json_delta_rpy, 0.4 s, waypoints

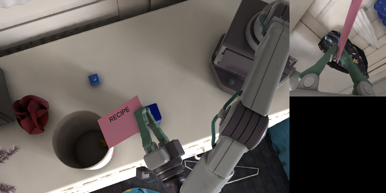R 343 -197 268, -63 -78 0, 43 -35 83, 1. Camera 496 -117 997, -25 -12 -96, -44 90 0

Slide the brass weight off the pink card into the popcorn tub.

{"arm": {"position": {"x": -52.7, "y": 25.1, "z": -27.7}, "rotation": {"roll": -10.0, "pitch": -11.3, "yaw": -1.5}, "grip": 0.00}}
